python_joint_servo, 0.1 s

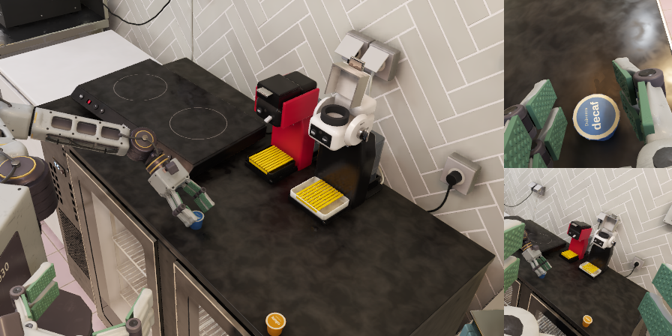R joints 45 53 3 139 -61 58 -2, 328 -95 1450, 19 98 -7, 98 -19 2, 112. L joints 93 139 -114 120 -44 43 -80, 319 556 975, 73 -40 -56, -48 -88 1, 57. Torso joints 389. Camera 517 -484 1961, -5 78 -62, 99 10 6
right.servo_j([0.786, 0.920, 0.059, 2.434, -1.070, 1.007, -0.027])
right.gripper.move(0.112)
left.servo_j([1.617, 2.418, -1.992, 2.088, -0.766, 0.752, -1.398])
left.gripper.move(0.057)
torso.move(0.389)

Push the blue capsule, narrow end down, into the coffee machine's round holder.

left.servo_j([1.616, 2.418, -1.990, 2.089, -0.767, 0.752, -1.397])
left.gripper.move(0.041)
